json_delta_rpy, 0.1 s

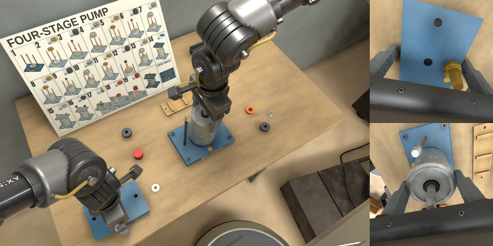R 480 0 134, 1 0 -100, 100 0 1, 76. L 406 305 14, 0 0 -100, -100 0 0, 110. Camera 200 243 739, 41 -27 -87, -50 -87 3

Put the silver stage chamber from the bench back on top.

{"right": {"position": {"x": -0.3, "y": 0.3, "z": -0.5}, "rotation": {"roll": 0.0, "pitch": 0.1, "yaw": 0.0}, "grip": 0.86}, "left": {"position": {"x": 0.6, "y": -0.2, "z": -0.3}, "grip": 0.63}}
